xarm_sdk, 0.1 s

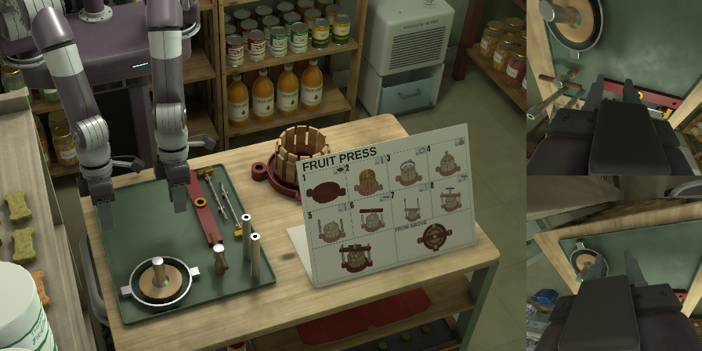R 523 -104 1008, 18 -3 -98, -98 0 -18, 37. L 522 63 1004, 18 -4 -98, -98 0 -18, 36. Base. Camera 1644 -131 2173, -68 24 -69, 33 94 1
right.set_servo_cartesian([523.3, -103.9, 1007.6, -169.4, -1.7, -90.3])
right.set_gripper_position(335)
left.set_servo_cartesian([521.7, 62.8, 1003.7, -169.7, -2.6, -90.2])
left.set_gripper_position(327)
base.move(0.0, 0.0, 0.0)

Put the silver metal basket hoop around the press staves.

right.set_servo_cartesian([575.6, -101.9, 980.7, -169.0, -1.7, -90.3])
left.set_servo_cartesian([573.8, 63.5, 977.7, -169.4, -2.6, -90.2])
